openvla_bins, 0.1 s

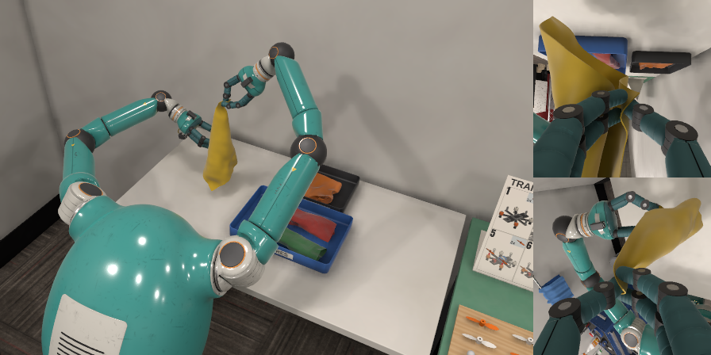R -118 -228 1539, -68 46 57, 57 82 2, 0, tips 0 -4 145, 12 2 147, -12 0 146. L -168 -115 1706, 79 61 -6, 47 -55 69, 0, tips 0 8 146, 12 -3 146, -12 -5 148. Base. Camera 1163, 5 -77 -64

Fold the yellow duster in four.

128 128 127 131 127 124 0 128 128 128 128 128 128 128 128 128 126 127 127 130 126 129 1 128 128 128 128 128 128 128 128 128 128 128 128
